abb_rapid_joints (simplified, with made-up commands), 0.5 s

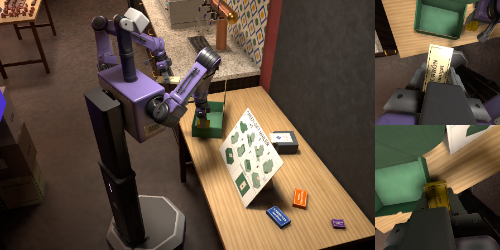R joints 137 8 29 123 -54 -41 135, 397 -125 135, 8 -9 -99, -75 -67 0, 49. L joints 155 54 47 138 -42 -72 40, 363 135 325, 18 -20 -96, -74 -67 0, 54. Torso joints 809. Base. Camera -571 -1200 1279, 48 61 -62, 77 -64 -3
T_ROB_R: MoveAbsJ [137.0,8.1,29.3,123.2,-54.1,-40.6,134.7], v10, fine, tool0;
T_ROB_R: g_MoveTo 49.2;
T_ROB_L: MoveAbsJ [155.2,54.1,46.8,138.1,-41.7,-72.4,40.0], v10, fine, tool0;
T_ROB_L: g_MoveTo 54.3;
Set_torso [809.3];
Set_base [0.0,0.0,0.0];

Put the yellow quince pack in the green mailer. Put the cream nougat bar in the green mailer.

T_ROB_R: MoveAbsJ [121.4,4.2,35.0,95.7,-43.8,-53.4,125.5], v300, fine, tool0;
T_ROB_R: g_MoveTo 40.0;
T_ROB_L: MoveAbsJ [155.2,54.2,46.8,138.0,-41.6,-72.5,39.8], v10, fine, tool0;
T_ROB_L: g_MoveTo 44.5;
Set_base [-0.8,0.0,0.0];
